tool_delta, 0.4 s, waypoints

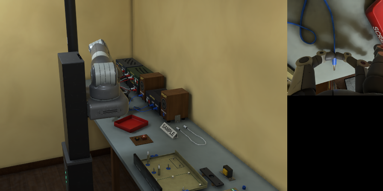R -195 1036 2382, 0 100 -6, -1 -6 -100, 0, tips 0 -13 158, 30 117 162, 0 8 160, -30 119 162. Base. Camera 1860, 0 36 93, 100 0 0

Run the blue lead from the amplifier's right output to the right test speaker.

R500501483500500500500t500506497i500488508m500491495r500490508 B500500500
